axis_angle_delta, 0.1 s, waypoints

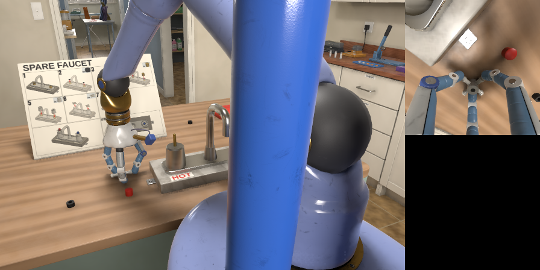R 526 210 858, 1 0 -100, -30 95 0, 39, tips 0 -27 146, 24 14 146, -24 14 147. Base. Camera -218 254 1290, 86 -31 -41, -34 -94 -1

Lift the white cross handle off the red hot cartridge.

position: 0.0 0.0 0.0; gripper: 4.0; thumb: 0.0 -0.1 0.0; index: 0.1 0.0 0.0; middle: -0.1 0.0 0.0
base: 0.0 0.0 0.0
